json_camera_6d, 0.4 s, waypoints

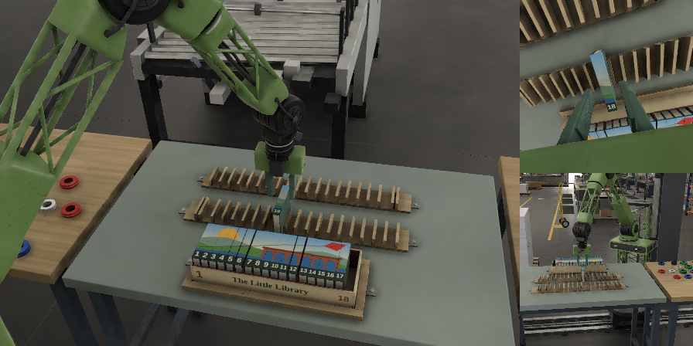R 53 55 1296, 6 79 61, 97 11 -24, 42. Base. Camera 933, -6 -79 -61
{"arm": {"position": [0.053, 0.055, 1.296], "rotation": [0.255, -0.601, 0.758, 0.965, 0.113, -0.235], "gripper": 0.042}, "base": [0.000, 0.000, 0.000]}

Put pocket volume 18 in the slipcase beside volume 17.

{"arm": {"position": [0.053, 0.068, 1.307], "rotation": [0.256, -0.601, 0.758, 0.965, 0.114, -0.235], "gripper": 0.042}, "base": [0.000, 0.000, 0.000]}
